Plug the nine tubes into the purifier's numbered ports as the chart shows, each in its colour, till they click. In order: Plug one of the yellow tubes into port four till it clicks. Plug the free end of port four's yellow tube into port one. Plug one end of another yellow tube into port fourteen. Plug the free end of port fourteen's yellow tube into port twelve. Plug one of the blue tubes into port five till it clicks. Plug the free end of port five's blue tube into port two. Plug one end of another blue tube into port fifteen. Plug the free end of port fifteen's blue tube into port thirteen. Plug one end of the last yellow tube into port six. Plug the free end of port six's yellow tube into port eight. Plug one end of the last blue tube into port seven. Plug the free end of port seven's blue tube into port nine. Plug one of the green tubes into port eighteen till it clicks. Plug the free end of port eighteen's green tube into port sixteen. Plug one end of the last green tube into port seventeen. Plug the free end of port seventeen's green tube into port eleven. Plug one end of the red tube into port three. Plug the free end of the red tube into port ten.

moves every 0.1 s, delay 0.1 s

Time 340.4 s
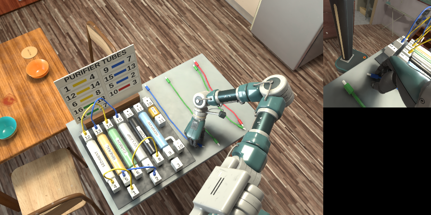C560 R542818388527595482444500417012t515527625i515565625m506544574r490540566l479539559e600725395

R494494501490497484500
R493494501490497484500
R493494501490497485500
R496496500494498490500
hold
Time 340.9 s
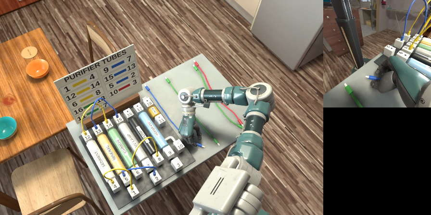C560 R540815389550581469448500415012t515528625i515565625m506544574r490540566l479539559e591740397

hold
hold
hold
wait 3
R501500498
hold
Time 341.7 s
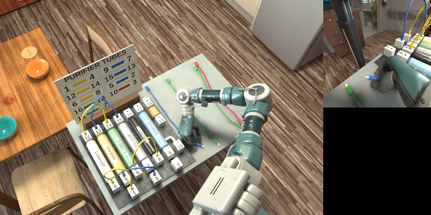C560 R540815389550581470448500415012t515528625i515565625m506544574r490540566l479539559e591740397

hold
hold
R501505497500504500500
R502510496499507501500
R504512496499506500500
R504510496
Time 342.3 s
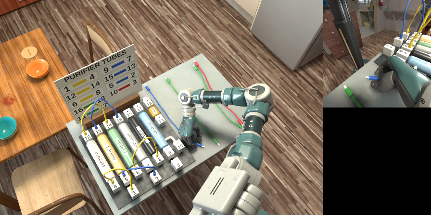C560 R541818388548581466443499418012t515528625i515565625m506544574r490540566l479539559e592740397

R503507496
R502504497
R502503497
Rt498500500
Ri500501501
R502503498
Rt497501500
hold
